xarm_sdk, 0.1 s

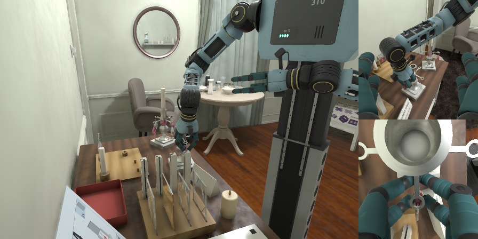R 337 -303 912, -12 -21 -97, -86 52 -1, 0, tips 19 -6 131, 19 7 130, -19 12 131, -19 -13 131. L 266 -97 1188, 7 -98 -17, -100 -8 0, 112, tips 19 66 131, 19 -66 131, -19 -66 131, -19 66 131. Base. Camera 926 262 1306, -66 -68 -32, -71 70 0
right.set_servo_cartesian([336.6, -303.1, 911.8, -179.4, -14.2, -121.4])
right.set_gripper_position(0)
right.move_thumb(18.6, -6.0, 130.6)
right.move_index(18.6, 7.2, 130.3)
right.move_middle(-18.6, 12.4, 131.1)
right.move_ring(-18.6, -13.3, 130.8)
left.set_servo_cartesian([266.4, -97.3, 1188.1, 180.0, -80.0, -85.7])
left.set_gripper_position(850)
left.move_thumb(18.8, 65.5, 130.8)
left.move_index(18.6, -66.2, 131.0)
left.move_middle(-18.6, -66.1, 130.9)
left.move_ring(-18.6, 65.9, 130.9)
base.move(0.0, 0.0, 0.0)

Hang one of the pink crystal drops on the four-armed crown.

right.set_servo_cartesian([336.1, -305.1, 907.2, -179.5, -14.2, -121.8])
right.move_thumb(18.6, -3.3, 129.5)
right.move_index(18.6, 3.7, 128.6)
right.move_middle(-18.6, 7.3, 129.1)
right.move_ring(-18.6, -8.3, 128.9)
left.set_servo_cartesian([266.4, -97.2, 1188.1, 180.1, -80.0, -85.8])
left.move_thumb(18.8, 65.8, 130.7)
left.move_index(18.6, -66.2, 131.1)
left.move_middle(-18.6, -65.6, 130.9)
left.move_ring(-18.6, 65.8, 131.0)
